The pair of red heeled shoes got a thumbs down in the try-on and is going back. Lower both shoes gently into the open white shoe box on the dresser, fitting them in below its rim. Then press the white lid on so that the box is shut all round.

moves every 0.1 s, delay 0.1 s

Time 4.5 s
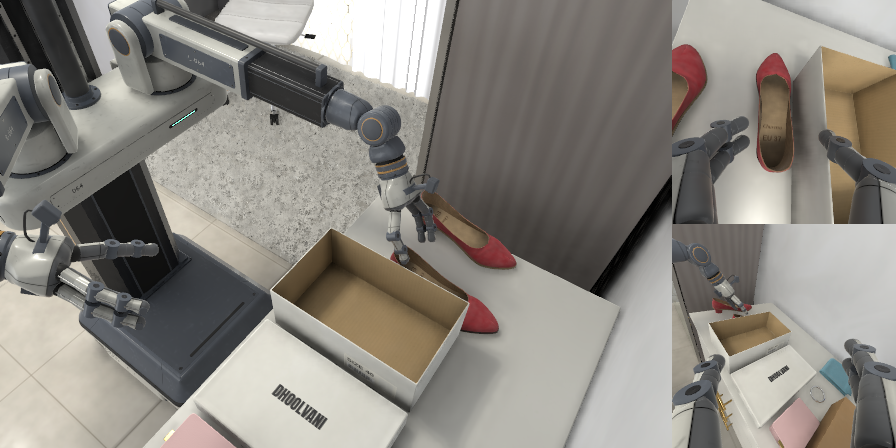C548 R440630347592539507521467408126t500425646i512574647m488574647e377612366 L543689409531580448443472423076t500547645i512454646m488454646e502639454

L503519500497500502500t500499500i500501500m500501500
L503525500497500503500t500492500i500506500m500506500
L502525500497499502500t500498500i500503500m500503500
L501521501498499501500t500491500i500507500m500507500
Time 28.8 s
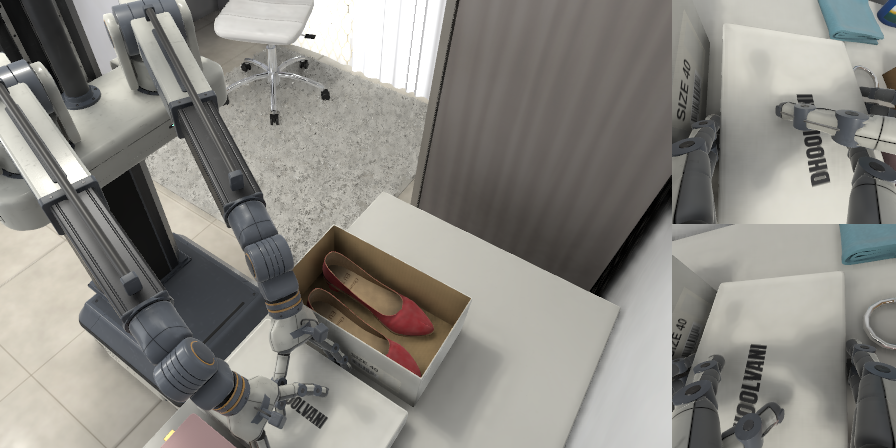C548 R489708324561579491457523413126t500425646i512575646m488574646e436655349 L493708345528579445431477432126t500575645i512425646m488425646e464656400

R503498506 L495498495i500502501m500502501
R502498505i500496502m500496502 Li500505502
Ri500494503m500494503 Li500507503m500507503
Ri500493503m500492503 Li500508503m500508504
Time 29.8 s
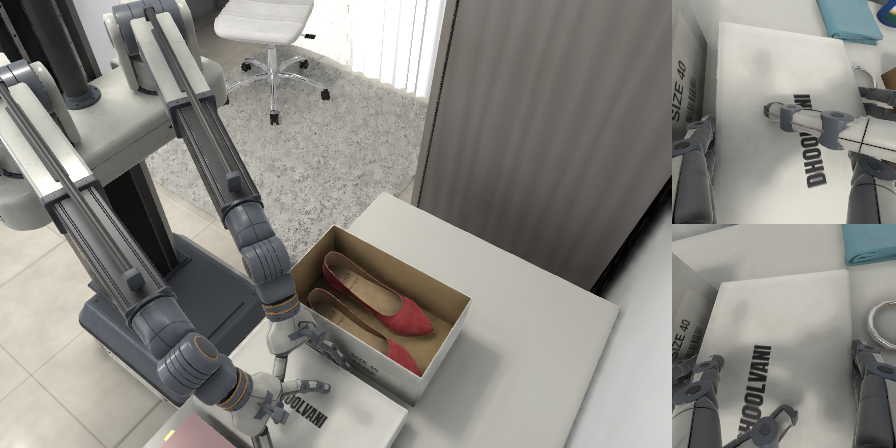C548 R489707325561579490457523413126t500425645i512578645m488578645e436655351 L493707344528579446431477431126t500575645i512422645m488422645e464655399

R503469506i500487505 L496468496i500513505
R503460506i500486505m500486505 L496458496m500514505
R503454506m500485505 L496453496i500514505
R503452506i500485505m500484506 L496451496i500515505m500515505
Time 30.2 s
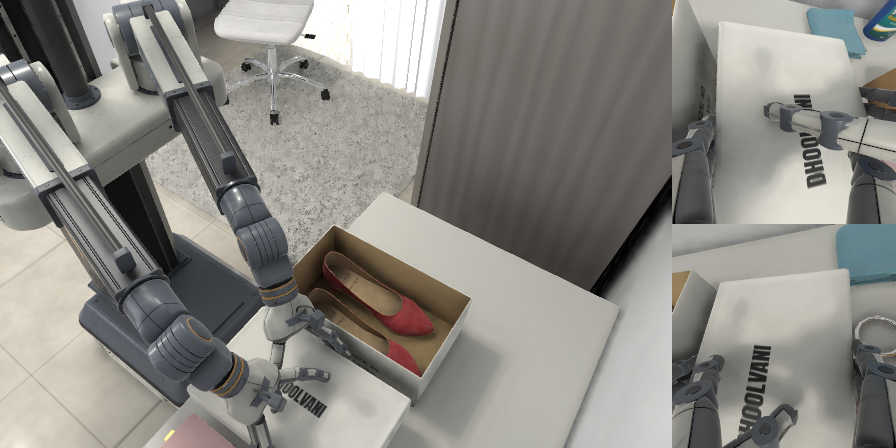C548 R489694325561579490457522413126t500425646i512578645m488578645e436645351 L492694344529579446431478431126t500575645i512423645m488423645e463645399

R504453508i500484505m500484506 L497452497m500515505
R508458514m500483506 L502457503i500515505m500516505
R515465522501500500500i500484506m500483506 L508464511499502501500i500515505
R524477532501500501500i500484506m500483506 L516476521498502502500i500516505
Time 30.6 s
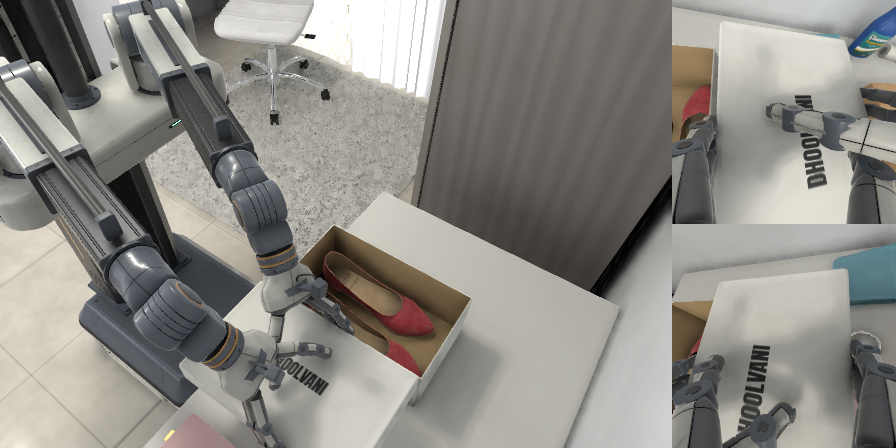C548 R491676327561579489456522413126t500425646i512576645m488577645e437629352 L494675346529579446431478431126t500575645i512424646m488424646e464629400

R530488541i500483506m500482506 L523487529498502503500m500516506
R534494546501500501500 L527495534i500516505m500517506
R535497548501500502500i500483505m500482506 L528497536498502502500i500517505
R535499549i500483505m500482506 L528498537498502503500
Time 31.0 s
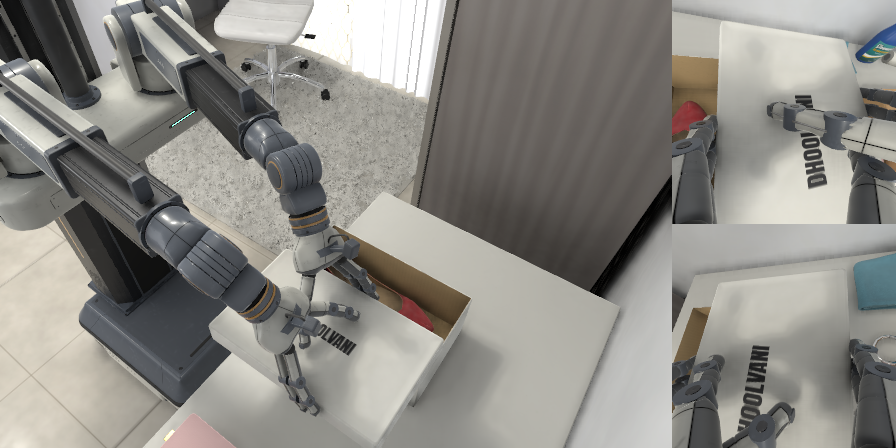C548 R502671341558580488455520413126t500425646i512576646m488576646e447624364 L506671361527580446432476431126t500575645i512424646m488424646e474624412

R535500549501499501500i500482505m500481506 L528499536498502503500i500517505m500518506
R534500548501500501500 L527499534498502503500
R532501545501500501500 L525500532i500518505
R528503541 L521502527499502502500
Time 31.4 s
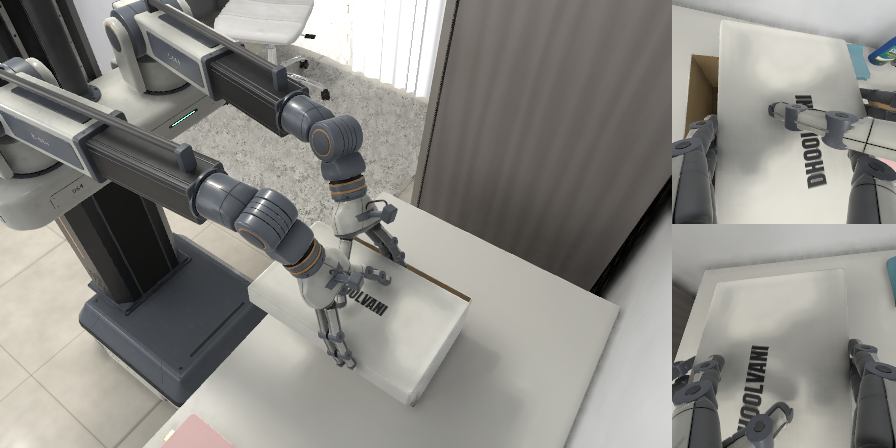C548 R516672358556582488454518413126t500425646i512574646m488575646e459623378 L520672378524580445433473431126t500575645i512425646m488424646e486625428

R524504535i500483505 L516504521m500519505
R518504527502499500500 L510503512
R512503520m500481505 L504502505i500518506
R507501513 L499500499
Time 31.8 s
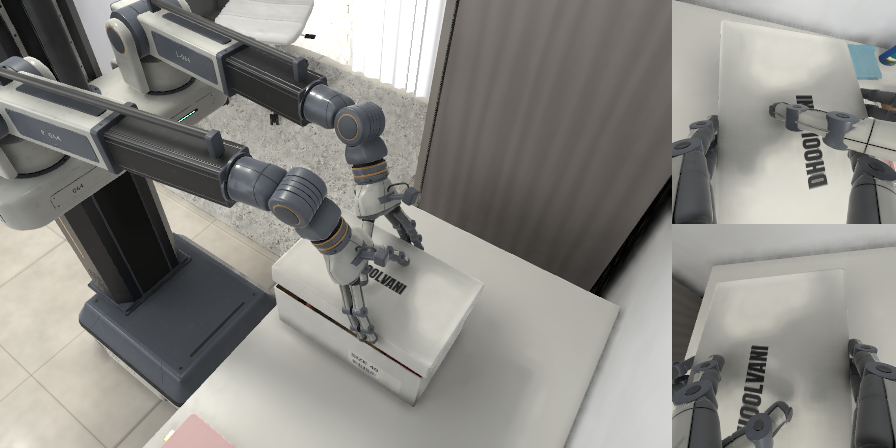C548 R524674368555583488454518413126t500425646i512574646m488575646e468624388 L528674388523580445433472431126t500575645i512425646m488425646e494626438

Lm500519506
Li500519506
R503499508
Ri500482506 L494499494
R502501508 L494501495i500519506m500520506
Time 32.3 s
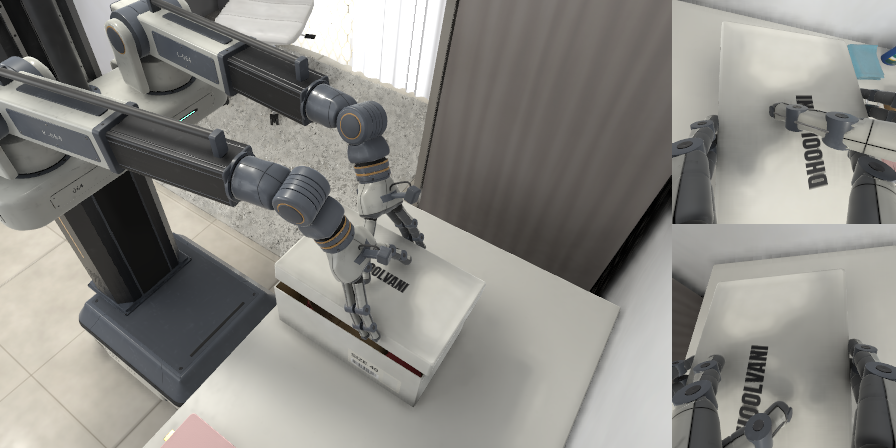C548 R525674369555583488454518413126t500425646i512574646m488574646e469625389 L529674389523580445433472431126t500575645i512425646m488425646e495627439

R502504509 L494504495
R501507509501500499500 L494507495498503500500i500519506
R501509509 L493509495
R499509509i500482505 L492507495
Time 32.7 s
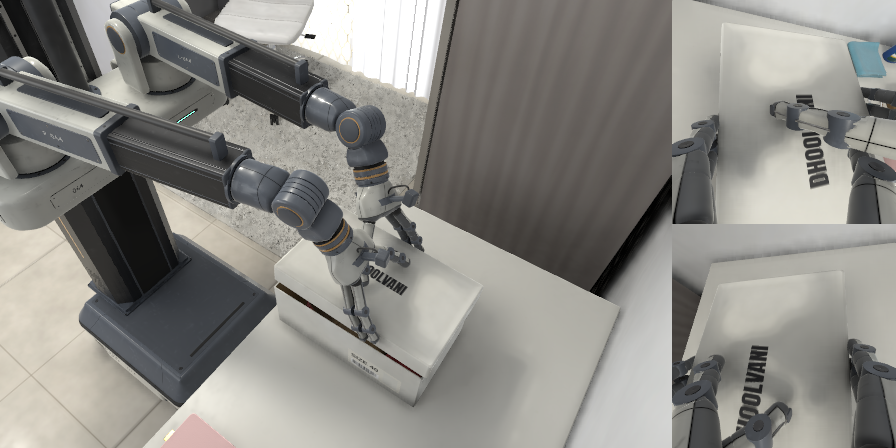C548 R524677370555583487453517413126t500425646i512574647m488574646e468627390 L528677390523580445432473432126t500575645i512426647m488426646e495629439

R497506508m500481506 L490505494i500519505
R496503507 L488502493
R495501506 L487500493
R496501505502499498500 L488501491
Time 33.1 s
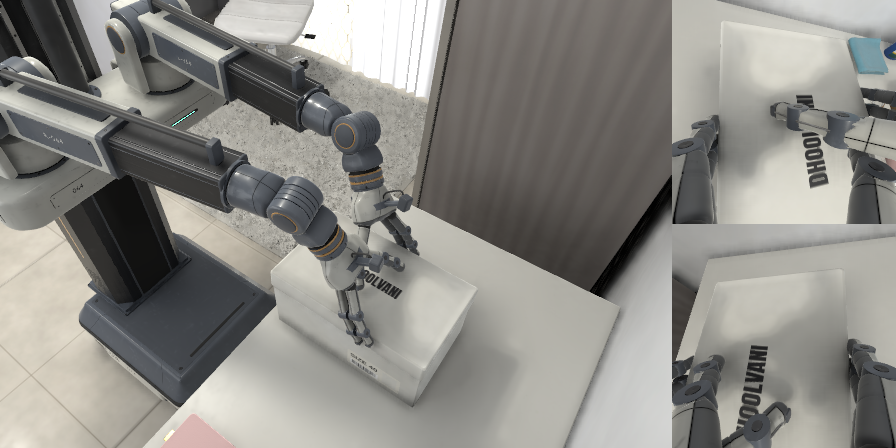C548 R522680369555583487453517413126t500425646i512574647m488574647e466629390 L526680390523580445432473432126t500575645i512426647m488426647e493631440

R497503504 L489502490499502500500
R499506505503500497500 L491504490500502498500
R501507505504500496500m500482505 L492505491500502497500
R502506506503500496500 L493504492499502498500i500520506
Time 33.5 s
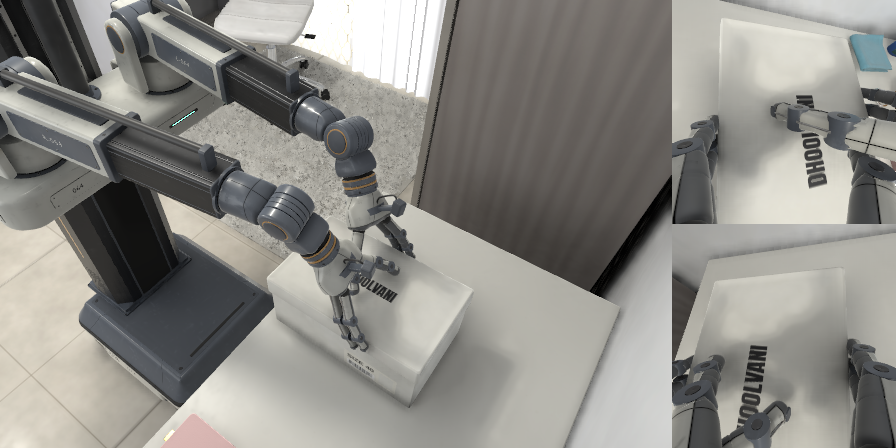C548 R520682368557581488454520414126t500425646i512573647m488574647e463631389 L524682389525580446431476431126t500575645i512425646m488426646e490632438

R502503507i500484504 L493503493499502499500
R502501508502499498500m500482505 Lm500520506
hold
hold
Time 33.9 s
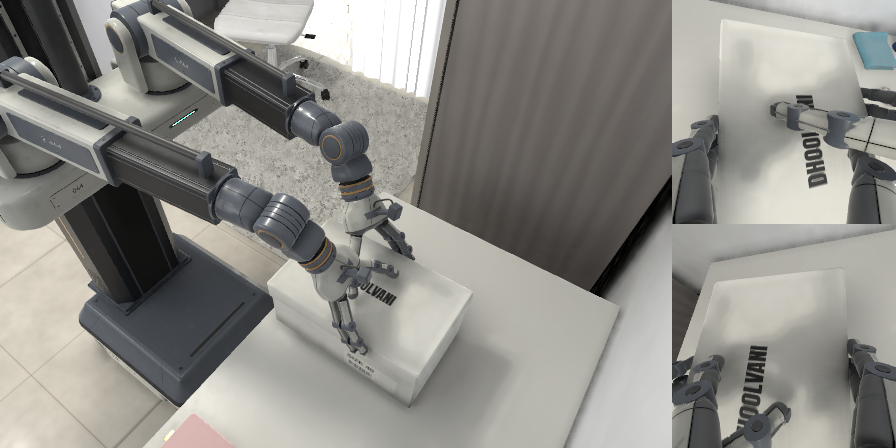C548 R520684368560580489454522414126t500425646i512573647m488574647e462634388 L524683388528580447431478431126t500575645i512425646m488425646e488634438

hold
R503500508m500483505 L494500494
R503502508 L494502494i500521506
R503505508m500483504 L495506493m500521506
R503508508 L495508493
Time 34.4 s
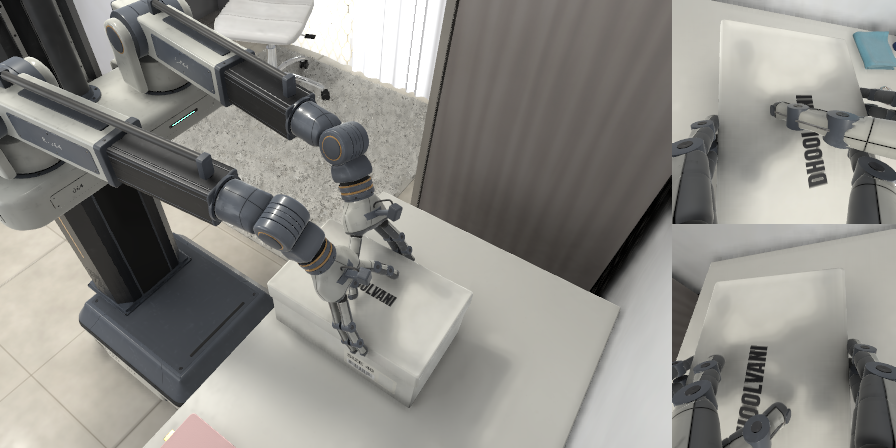C548 R520685368560580489454523414126t500425646i512574646m488574647e462635388 L524684389527580447431478431126t500575645i512425646m488425646e488635438

R503509507i500484505 L494509494
R503508507 L494509494
R502507508 L495507494
R503507508 L495506493
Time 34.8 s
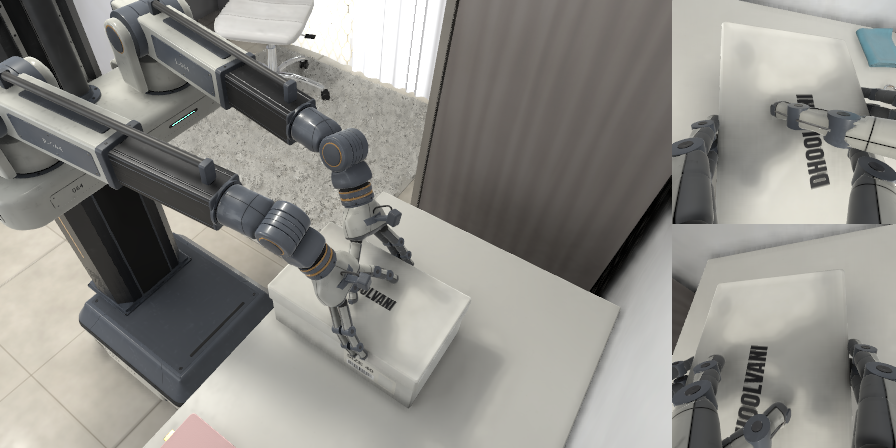C548 R520688368560579489454522414126t500425646i512574646m488574646e462638388 L524688389528580447431478431126t500575645i512426647m488426647e488638438

hold
Rm500482506 L495505493
hold
Lm500519505
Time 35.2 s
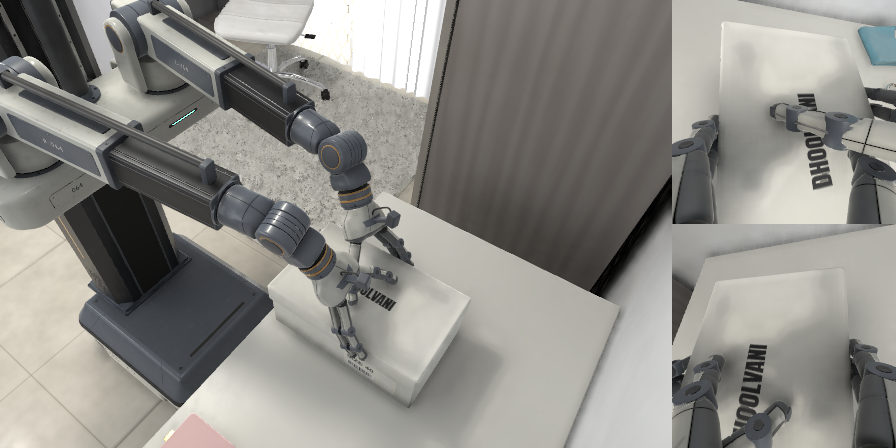C548 R520689368559580488454521413126t500425646i512574646m488574646e462639388 L524688389529580447430480431126t500575645i512426647m488427647e488638437

R503504506i500483506m500482506
R502503504 L496503495
R500502502 L498502498m500518505
R497500498 L501500502i500519505
R494497494i500486504 L503497506i500517504m500515504
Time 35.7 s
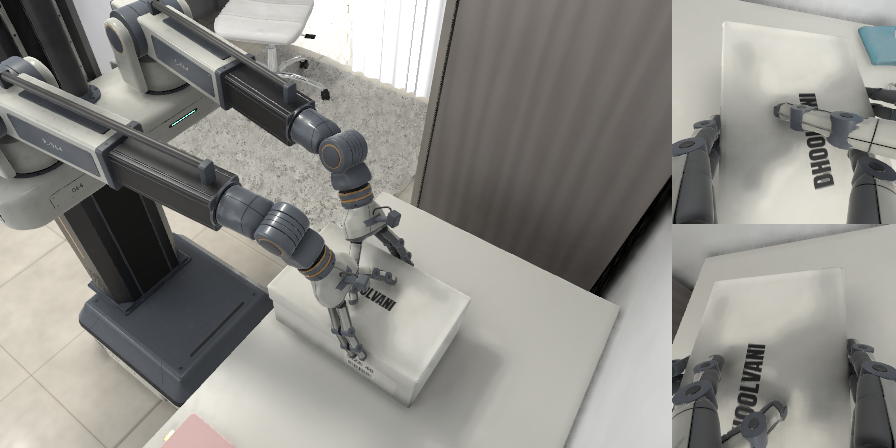C548 R519689368559580488454521414126t500425646i512572648m488572648e461639388 L524688389528580447430479431126t500575645i512429648m488429648e489638438

R490489491i500490503m500489503 L505489512i500513503m500511503
R485479488i500495501m500494501 L505479518i500508502m500506502
R479468486i500504499m500503499 L506468524i500501501m500497500
R476464485i500512496m500512496 L507463527i500488497m500487496
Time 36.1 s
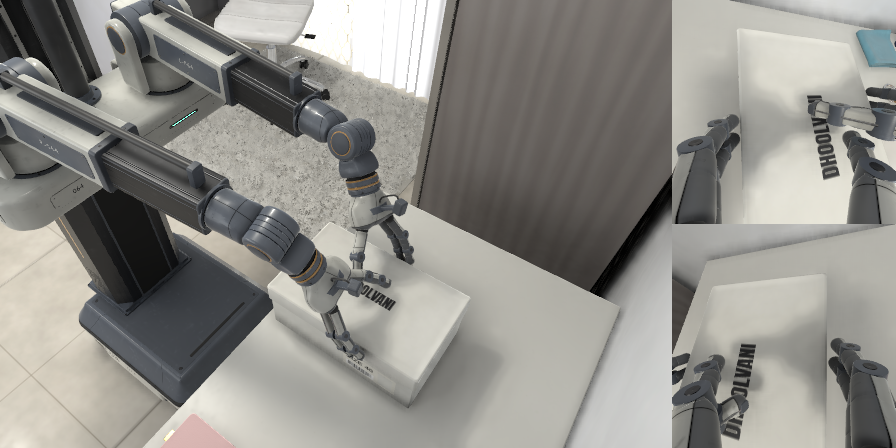C548 R515684364560579490455523414118t500425646i512560651m488559651e457635384 L527684394526580446430477432115t500575645i512443651m488442651e491635443

R476463484i500513496m500514496 L507463527i500485496m500486496
R478465485 L506466525i500487496m500489496
R484473490 L504473519i500492497
R489483494i500502499m500502499 L502482512
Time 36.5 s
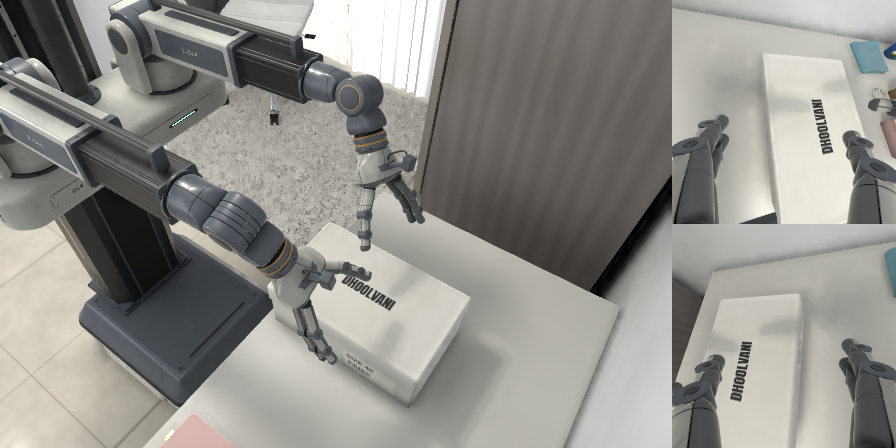C548 R505669357560579491455524414126t500425646i512572648m488572648e448622378 L530669405526580445430477433126t500575645i512430648m488428648e493623453

R495492497 L501491506
R498497499
hold
hold
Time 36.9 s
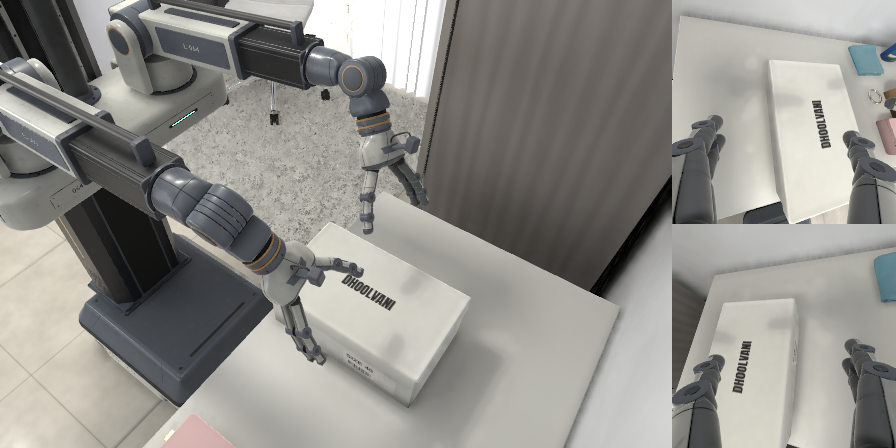C548 R503665355560579491455524414126t500425645i512574647m488574647e446619377 L531664409526580445430476433126t500575645i512426647m488426647e494619456

hold
hold
hold
R499499500 L499499500
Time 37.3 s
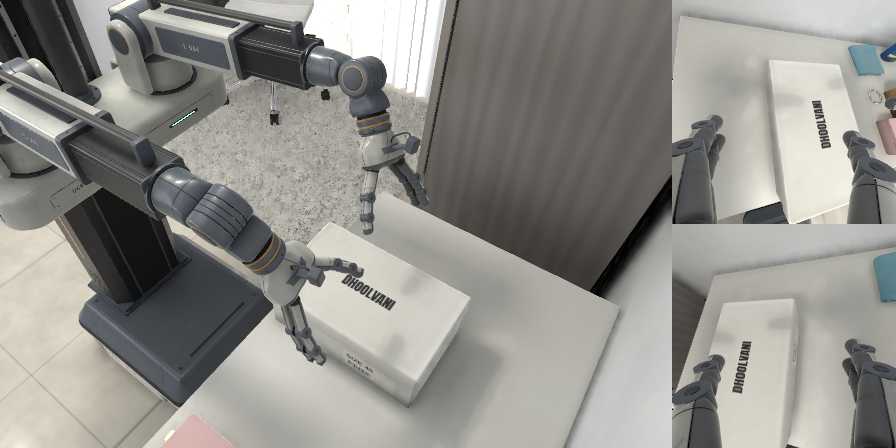C548 R503665355560579491455524414126t500425645i512574647m488574647e446619377 L531664409526580445430477433126t500575645i512426647m488426647e494619456

hold
hold
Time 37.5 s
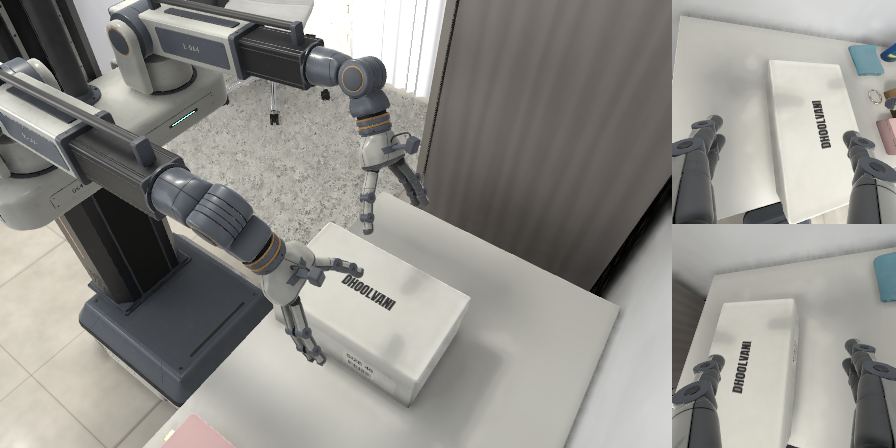C548 R503665355560579491455524414126t500425645i512574647m488574647e446619377 L531665408526580445430476433126t500575645i512426647m488426647e494619456

L499499501
hold
hold
hold
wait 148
done
